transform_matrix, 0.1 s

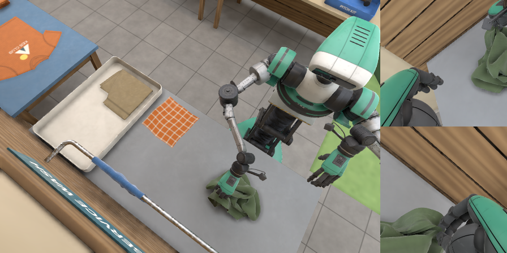R 690 -96 177, 16 0 -99, 99 1 16, 0, tips 16 47 120, 20 59 125, 5 53 123, -12 52 122, -28 54 109. L 433 153 366, 0 0 -100, -100 0 0, 96, tips 15 12 123, 21 -106 124, 4 -106 125, -13 -107 122, -28 -104 102. Base. Camera 925 -212 1234, -37 -18 -91, -56 83 6
right matrix: -0.011 0.986 0.164 0.690 1.000 0.011 0.002 -0.096 0.000 0.164 -0.986 0.177; gripper: 0.000; thumb: 0.016 0.047 0.120; index: 0.020 0.059 0.125; middle: 0.005 0.053 0.123; ring: -0.012 0.052 0.122; little: -0.028 0.054 0.109
left matrix: 0.002 -1.000 -0.005 0.433 -1.000 -0.002 -0.001 0.153 0.001 0.005 -1.000 0.366; gripper: 0.096; thumb: 0.015 0.012 0.123; index: 0.021 -0.106 0.124; middle: 0.004 -0.106 0.125; ring: -0.013 -0.107 0.122; little: -0.028 -0.104 0.102
base: 0.000 0.000 0.000

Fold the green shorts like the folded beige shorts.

right matrix: -0.011 0.982 0.190 0.687 1.000 0.010 0.007 -0.098 0.005 0.190 -0.982 0.199; thumb: 0.020 0.072 0.105; index: 0.020 0.037 0.115; middle: 0.005 0.048 0.120
